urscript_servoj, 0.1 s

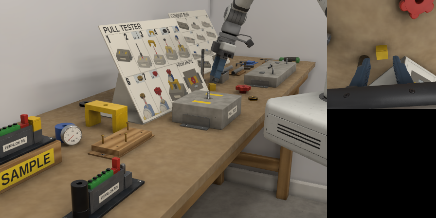R joints 7 46 91 25 43 -99, 665 -5 62, 7 29 -96, -96 28 1, 41. Torso joints 498. Camera -588 860 362, 85 -44 -28, -46 -89 0
servoj([0.1166, 0.7965, 1.5964, 0.4426, 0.7559, -1.7226])
rq_move(161)
set_torso([0.498])

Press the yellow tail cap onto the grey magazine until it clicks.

servoj([0.1163, 0.7947, 1.5996, 0.4444, 0.7514, -1.7238])
